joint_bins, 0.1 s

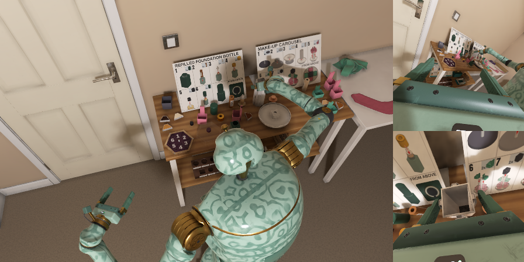R joints 37 81 -27 91 71 -55 -129, 576 -609 149, 67 -27 -69, -36 -93 0, 88. L joints -8 50 40 113 -70 81 -66, 426 361 263, 51 -86 -7, -80 -51 31, 110. Torso joints 236. Base. Camera -183 367 1338, 49 -33 -80, -61 -79 -5

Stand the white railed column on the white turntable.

133 129 121 128 128 130 129 204 128 128 128 128 128 128 128 255 128 128 128 128
